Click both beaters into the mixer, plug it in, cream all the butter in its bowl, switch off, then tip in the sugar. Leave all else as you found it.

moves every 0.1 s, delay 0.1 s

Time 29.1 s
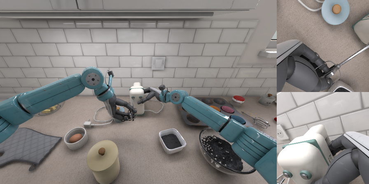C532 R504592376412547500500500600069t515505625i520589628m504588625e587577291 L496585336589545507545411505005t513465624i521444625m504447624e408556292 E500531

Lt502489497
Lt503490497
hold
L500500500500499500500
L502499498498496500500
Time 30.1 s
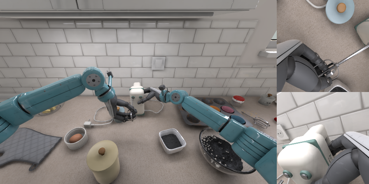C532 R504592376412547500500500600069t515505625i520589628m504588625e587577291 L497585335588545513544411511002t514463623i521445625m504448624e408556292 E500531

hold
L501499500
L502497501
L501497503
L500499504
hold
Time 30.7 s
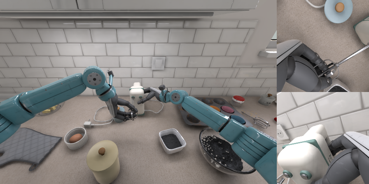C532 R504592376412547500500500600069t515505625i520589628m504588625e587577291 L497584336589545513544411511002t514463623i521445625m504448624e409556293 E500531

hold
hold
L500500503
L499500506
R498500497 L499500508
R498500496 L500499509
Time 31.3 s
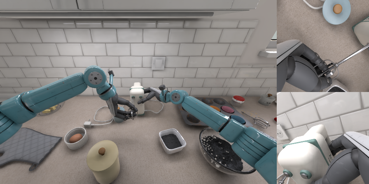C532 R505592376411547500500500600069t515505626i520589628m504589625e587577291 L497584338588545513544411511002t513463623i521445625m504448624e410556293 E500531

R497500495t501538496i500479501m500490500 L500499510t505491498i500509497m500501500
R497500495 L500499510
R497500495 L499499509
R497500494 L499499508
R497500493 L499499508
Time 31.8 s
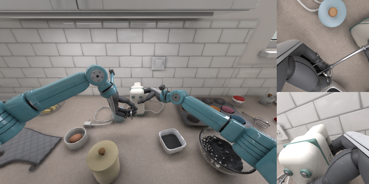C532 R505592376411547500501501600069t516507626i520592627m504590625e587577291 L497584341588545512544411512000t513462623i521445625m504450623e412556294 E500531

R497500493 L500499508
R497500493 L499499510
R497500493t499536495i501476501m500487499 L499499510
Rt501539494m500490499 Lt503491497
R496500493
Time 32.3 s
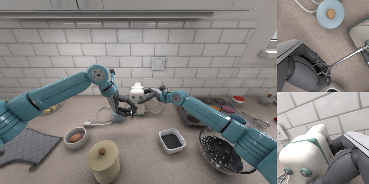C532 R505592375412547501502501600069t516508626i519593627m504591626e588577291 L497584342588545512544411512000t514461623i521446624m504450623e413556294 E500531

hold
hold
R496499493 L500498510
R496499492 L500498511
L499498511
hold
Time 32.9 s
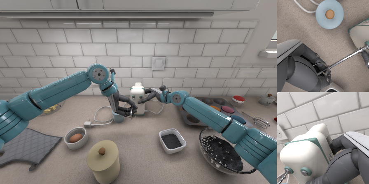C532 R505592375411546501502501600069t517510626i520595626m504593625e589577290 L497584343588545511544411512000t514461623i520446624m504449623e413555295 E500531

hold
hold
L500499511
R494499491 L500498513
L500498513
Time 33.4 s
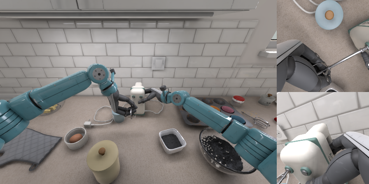C532 R506592375411546501502501600069t517511626i520596626m504594625e589577290 L497584343588545511544411513000t514461622i520446624m504449623e413555295 E500531

hold
R492500491
hold
L500499511
R491500493 L500499507
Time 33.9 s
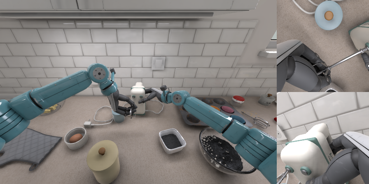C532 R506592375411546502502501600069t517511626i519596626m504594625e589577290 L497584344588545511544411513000t514461622i520446624m504449623e414555295 E500531

R491500494 L500499503
R492500496 L501499500
R493501498 L501499497
R495501499 L500498495
R496500500i500476502m500489500 L500498493
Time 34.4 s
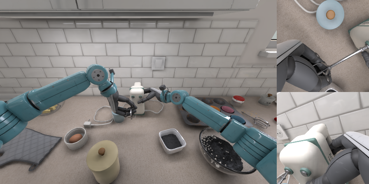C532 R505592375411547500500501600069t516509626i520593627m504592625e588577291 L497584342588545513544411512000t515461623i521446625m504449623e412556294 E500531

L501498494
hold
R499501500t504540494i499479501m500492499
hold
Lt500493498i500506498
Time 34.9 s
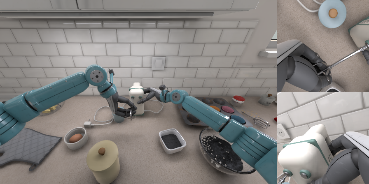C532 R504592375412547498499501600069t516507626i520591627m504590625e587577291 L497584341588545513544411511000t516461623i521445625m504450623e411556294 E500531

L499498499t500498499i500502499
L498498498t500501500i500499500
L499498494t500501500i500499500m500498500
L500499490m500499500
L499499487m500499500
L498500487t500502500i500500499m500497500
